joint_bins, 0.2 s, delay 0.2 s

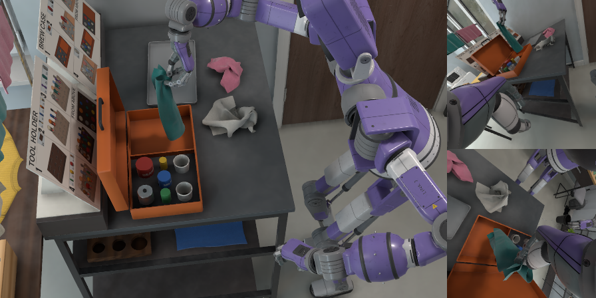R joints 104 42 -54 88 90 -98 -120, 581 -184 1113, 70 11 -70, -67 43 -60, 0, tips 6 54 120, 21 44 123, 4 68 125, -12 54 121. L joints 114 115 -115 122 117 -42 -66, 282 368 902, 6 -7 -100, -64 77 -9, 30, tips 15 -24 125, 21 -69 125, 4 -69 125, -12 -70 122. Torso joints 447. Base. Camera 551 1104 2507, -6 -58 -81, -99 13 -2

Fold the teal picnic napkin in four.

127 125 130 148 134 126 139 0 128 128 128 128 128 128 128 128 128 128 128 128 128 128 128 128 128 128 128 81 128 128 128 128 128 128 128 128 128 128 128 128 128 128 128 128
